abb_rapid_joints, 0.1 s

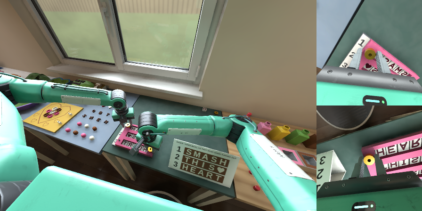R joints 71 2 -88 111 -107 98 118, 360 112 55, 0 0 -100, 18 98 0, 26. L joints 104 60 -121 123 84 -70 86, 473 291 57, 3 1 -100, 39 -92 1, 36. Torso joints 590. Base. Camera 135 21 585, 71 16 -69, 22 -97 0
T_ROB_R: MoveAbsJ [70.7,2.2,-87.6,111.2,-107.5,98.3,117.6], vmax, fine, tool0;
T_ROB_R: g_MoveTo 26.4;
T_ROB_L: MoveAbsJ [104.4,59.6,-121.5,123.0,83.8,-69.7,86.0], vmax, fine, tool0;
T_ROB_L: g_MoveTo 36.4;
Set_torso [589.6];
Set_base [0.0,0.0,0.0];

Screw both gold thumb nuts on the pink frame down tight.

T_ROB_R: MoveAbsJ [69.7,2.2,-87.2,111.1,-108.0,99.3,148.3], vmax, fine, tool0;
T_ROB_R: g_MoveTo 16.3;
T_ROB_L: MoveAbsJ [103.7,59.5,-120.3,122.2,85.2,-70.7,115.6], vmax, fine, tool0;
Set_base [0.0,-0.2,0.0];
